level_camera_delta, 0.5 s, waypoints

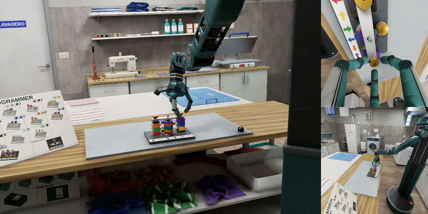R 76 338 1303, 12 96 26, 42 -29 86, 34, tips 0 -26 153, 22 13 152, -22 12 152. Base. Camera 473, -1 23 97, 100 5 0

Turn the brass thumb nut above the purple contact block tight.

R500500501499374499501i500500500m500500500 B500500500
